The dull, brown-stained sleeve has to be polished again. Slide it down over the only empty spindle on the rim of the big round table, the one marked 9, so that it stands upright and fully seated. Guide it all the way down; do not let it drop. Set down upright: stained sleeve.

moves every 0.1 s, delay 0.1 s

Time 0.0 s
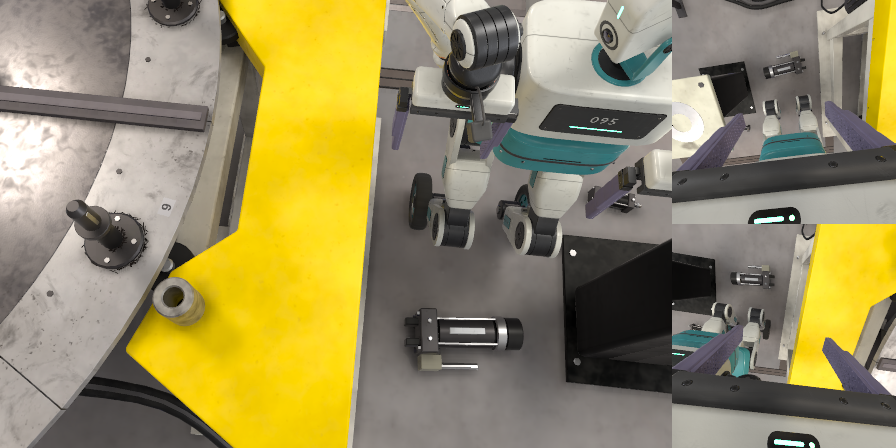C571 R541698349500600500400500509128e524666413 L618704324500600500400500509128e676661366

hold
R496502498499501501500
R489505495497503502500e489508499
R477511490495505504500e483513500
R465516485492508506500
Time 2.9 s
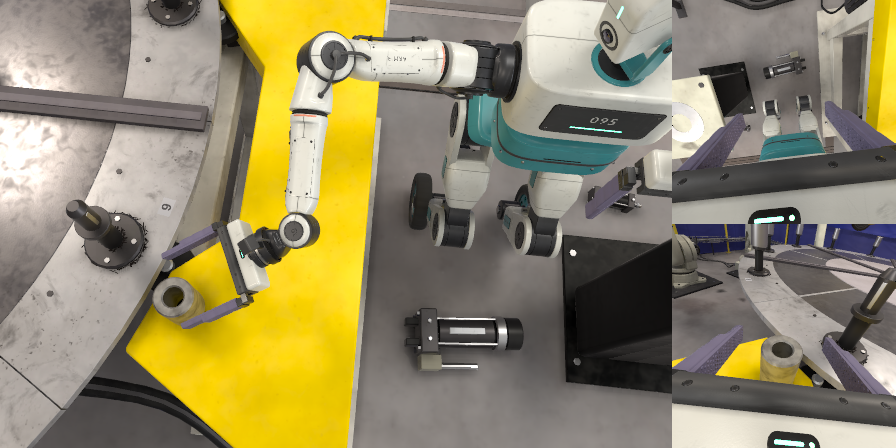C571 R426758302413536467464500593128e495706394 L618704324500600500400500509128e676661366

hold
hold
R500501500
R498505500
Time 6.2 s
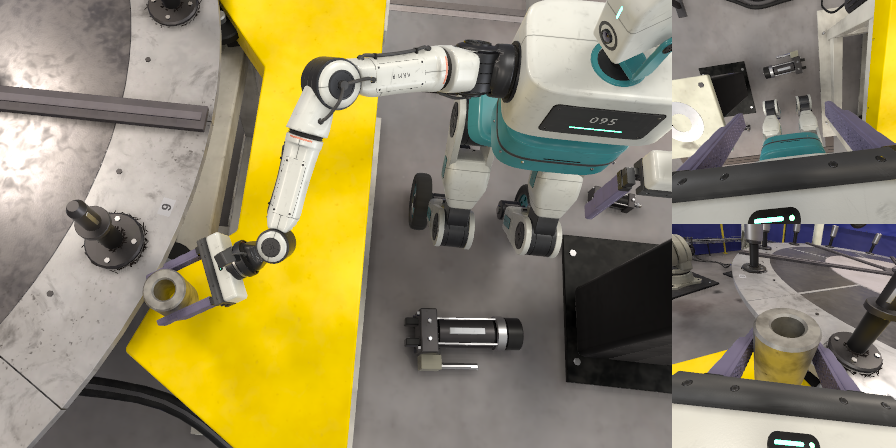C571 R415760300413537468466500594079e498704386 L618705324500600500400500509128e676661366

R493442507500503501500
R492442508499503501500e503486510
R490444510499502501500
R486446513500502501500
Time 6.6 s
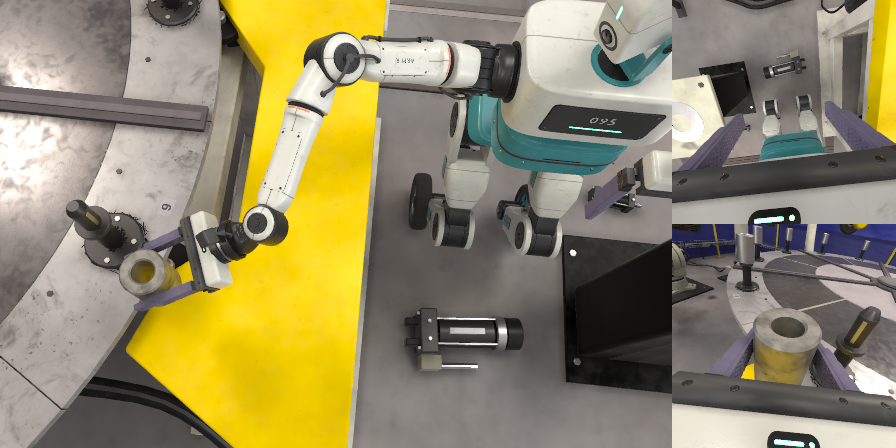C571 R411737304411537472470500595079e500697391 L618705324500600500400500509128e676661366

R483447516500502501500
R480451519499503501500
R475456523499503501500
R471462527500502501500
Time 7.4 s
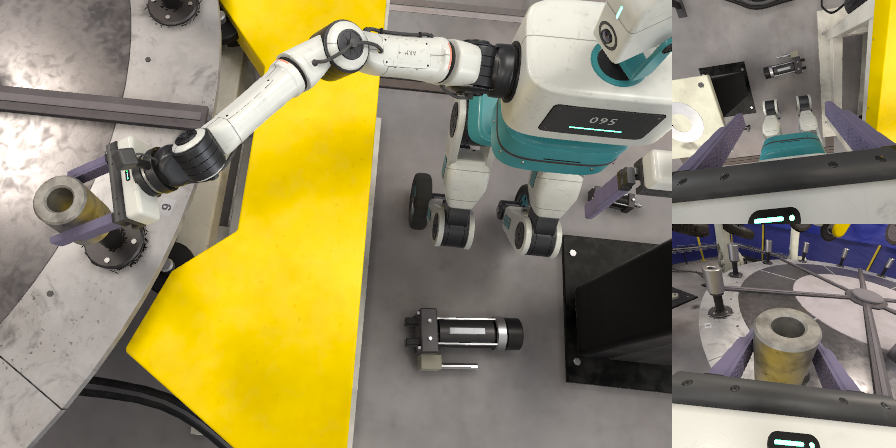C571 R385708325410537478476500597079e500697391 L618705324500600500400500509128e676661366

R476496522
R484497515500501501500
R490497510
hold
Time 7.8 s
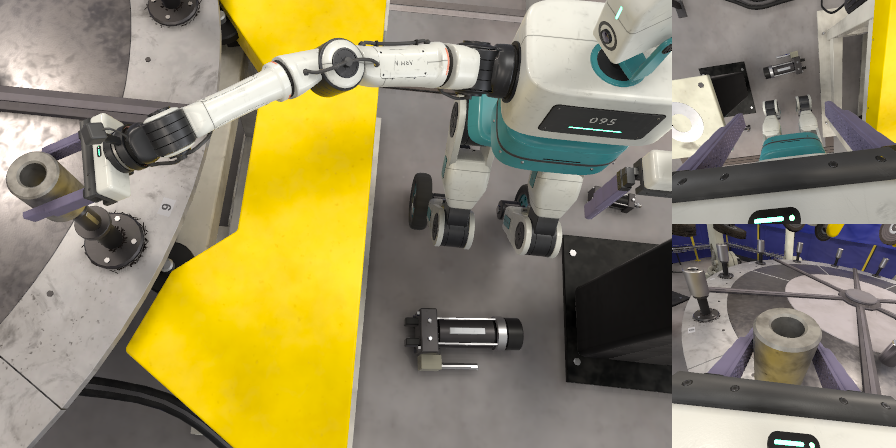C571 R376708332409536479477500597079e499702386 L618704324500600500400500509128e676661366

R501496501
hold
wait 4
R503494500
hold
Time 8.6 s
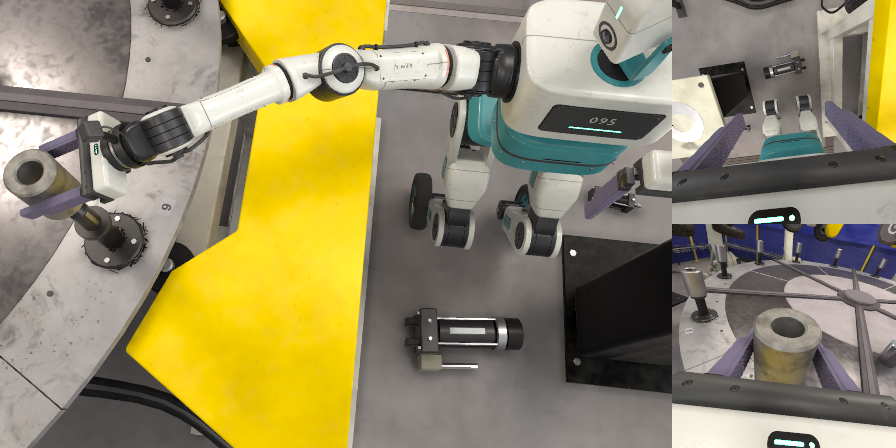C571 R376708332409536479478500597079e499702386 L618705324500600500400500509128e676661366

R503495501
R503496501
hold
R502497501
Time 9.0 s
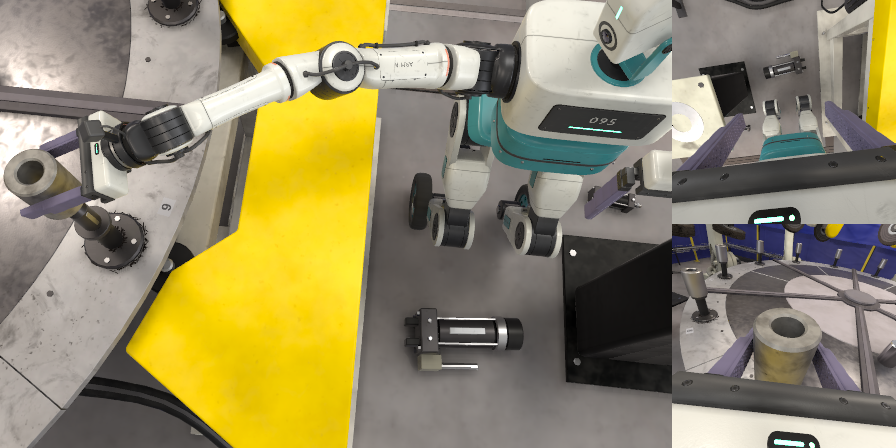C571 R376707332409536479478500597079e499701386 L618705324500600500400500509128e676661366

R502502501
R502507501
R502512501499501501500
R503515501
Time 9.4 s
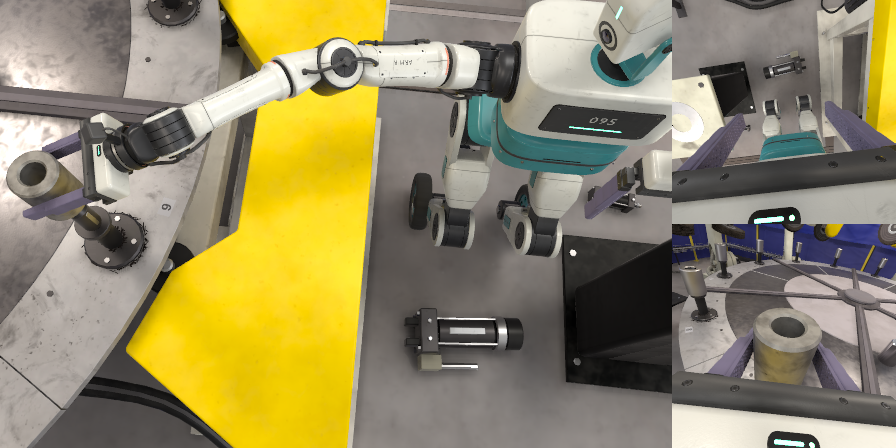C571 R376711333409536480478500598079e498701390 L618705324500600500400500509128e676661366

R503516501
R502517501500499500500e495506512
R502518500e494509511
R502520500e495508507
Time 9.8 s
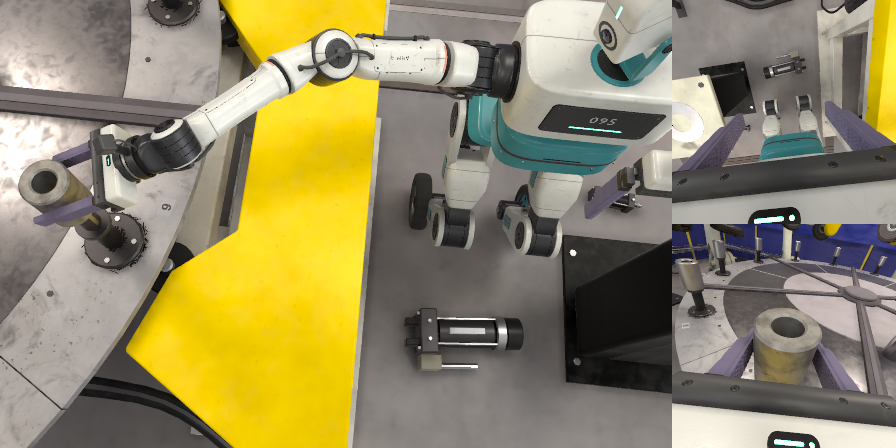C571 R377720333409535479478500598079e496704395 L618704324500600500400500509128e676661366

R502522501
R502522501
R502520501
R502517501
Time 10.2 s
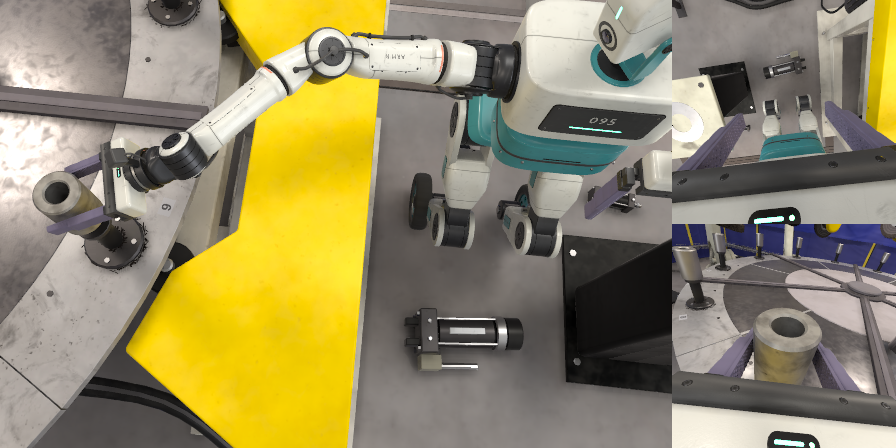C571 R377731333409535479478500598079e494707397 L618704324500600500400500509128e676661366

R501512501
R501508501
R502504501
R501502501
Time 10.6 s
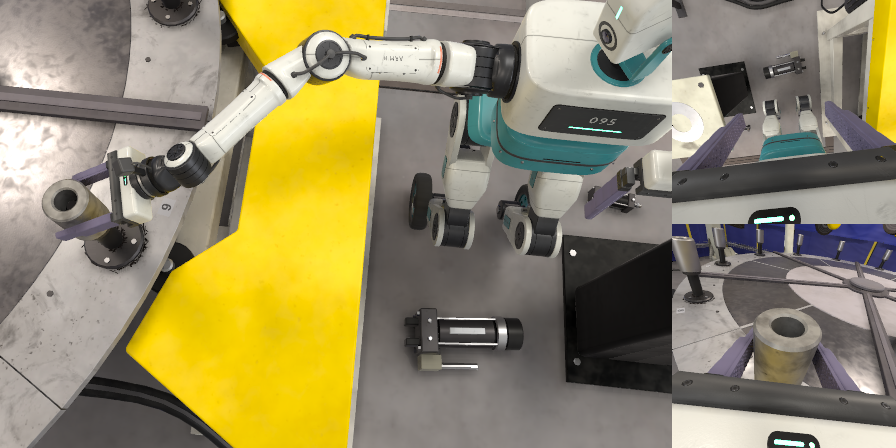C571 R377738333409535479478500598079e494709398 L618705324500600500400500509128e676661366

hold
R501500501
hold
hold
R501501500500500500540
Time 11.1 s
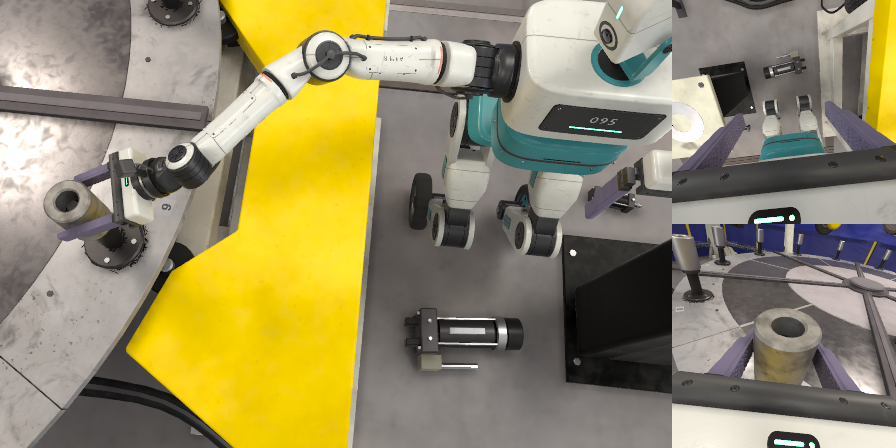C571 R377738333409535479478500597079e494709398 L618705324500600500400500509128e676661366

R501501500500500500540
R500501501500500500540
R500501501500500500540
R501501501500501500540
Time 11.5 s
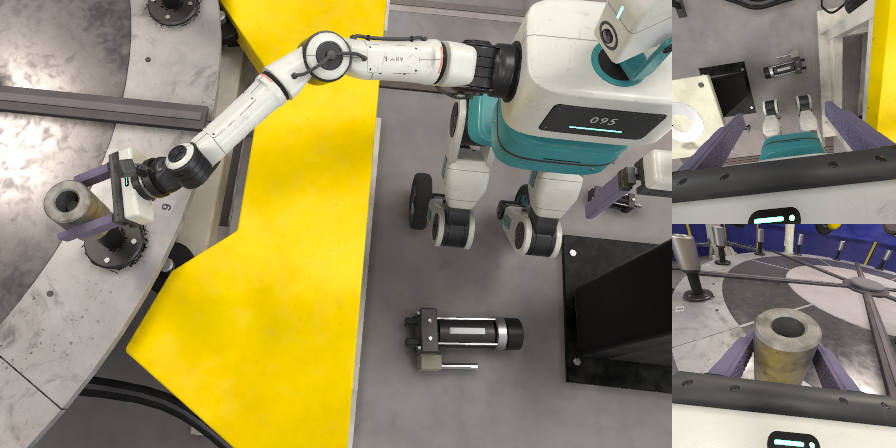C571 R377738333409535479478500597093e494709397 L618705324500600500400500509128e676661366

R501502500500500500534
R500501500500500500500
hold
R500500500
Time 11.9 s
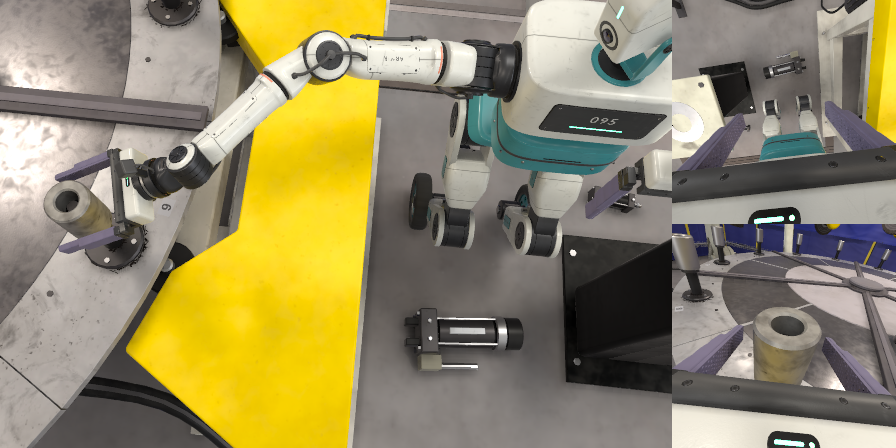C571 R377738333409535480478500598127e494709398 L618704324500600500400500509128e676661366

hold
R502500500
R507497502
R515494504
R523490504e502489525
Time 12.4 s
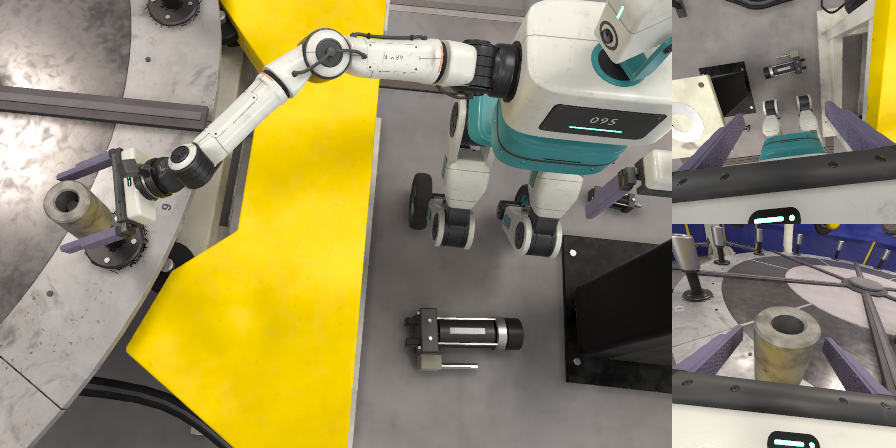C571 R379737333409535480478500598127e493708402 L618704324500600500400500509128e676661366

R528489505e505482524
R534487508e508478526
R541485510e511476529
R543483511
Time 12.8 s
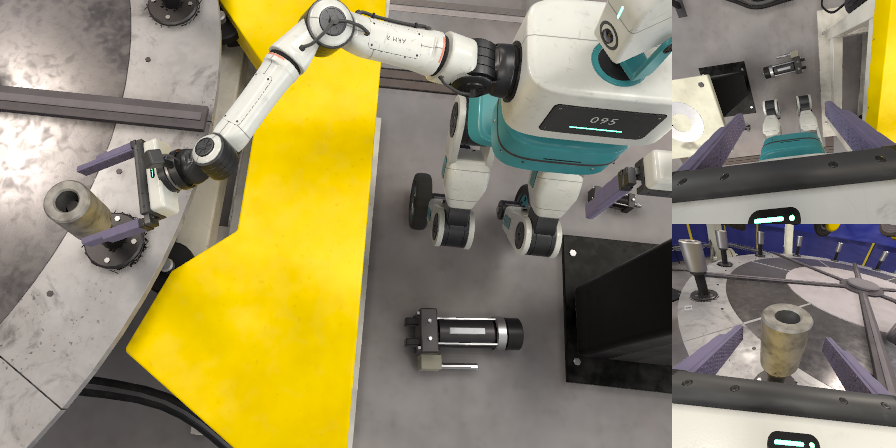C571 R393732336409535479478500597127e497699414 L618705324500600500400500509128e676661365

R541484511
R533488508
R522493505
R512497503
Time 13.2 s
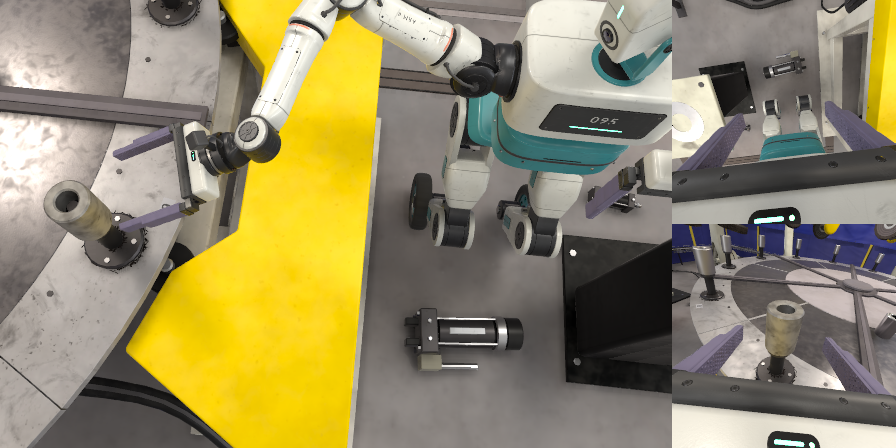C571 R409726340408534479478500597127e502691422 L618704324500600500400500509128e676661365

hold
hold
R500500500
hold
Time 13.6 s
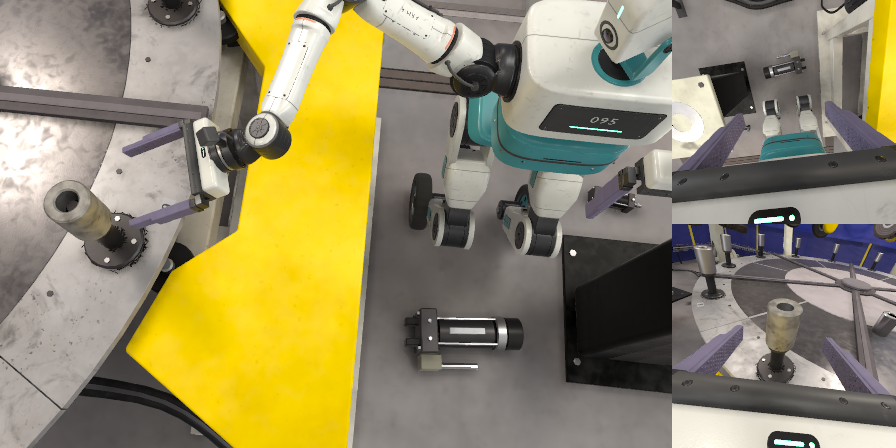C571 R411725340409535479478500598127e502690423 L618704324500600500400500509128e676661366

hold
R499501500
hold
hold
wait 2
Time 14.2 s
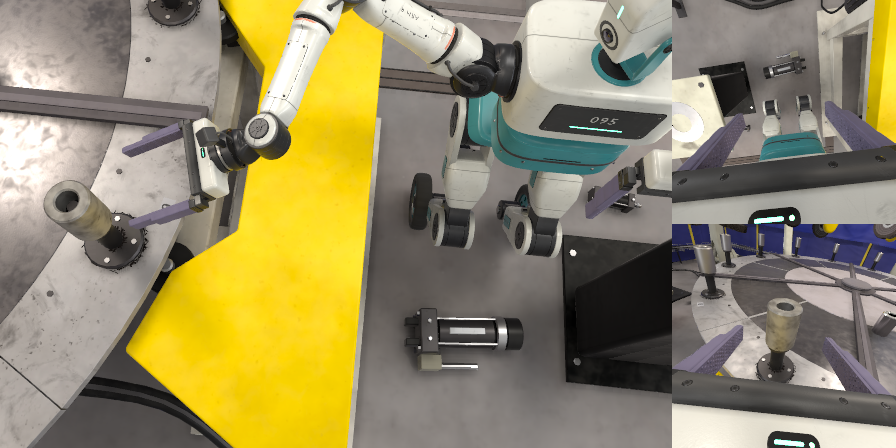C571 R411726340409535479478500598127e502690423 L618704324500600500400500509128e676661366

hold
hold
hold
hold
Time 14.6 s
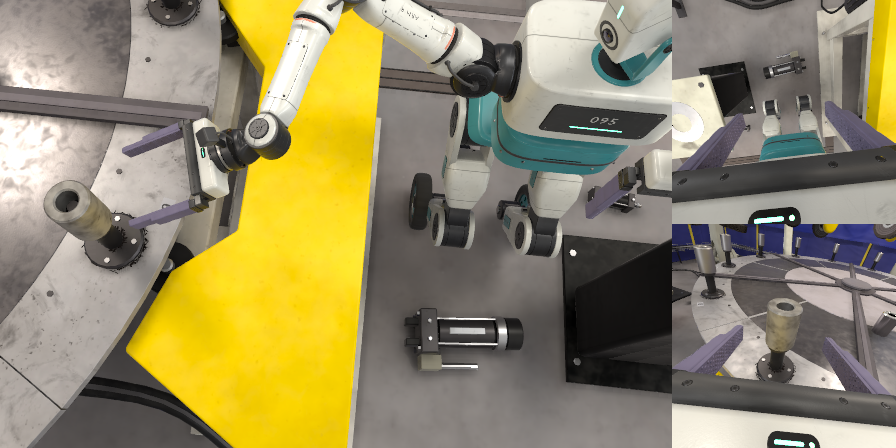C571 R411726340409535479478500598127e502690423 L618704324500600500400500509128e676661366

hold
hold
hold
hold
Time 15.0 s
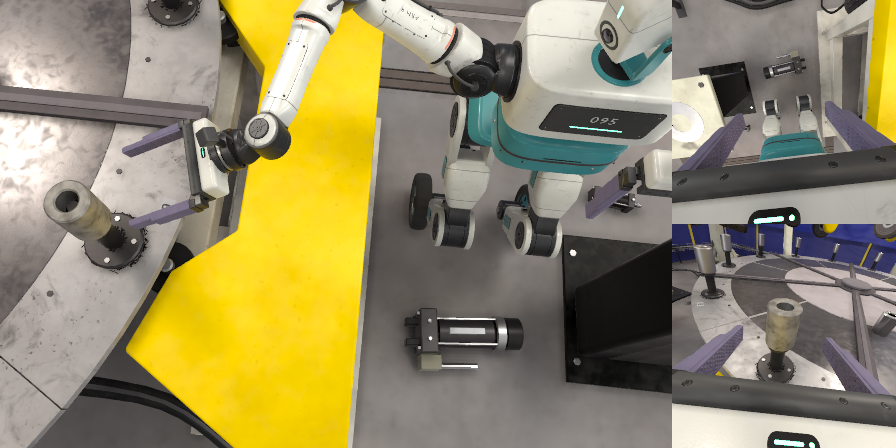C571 R411726340409535479478500598127e502690423 L618704324500600500400500509128e676661366

done
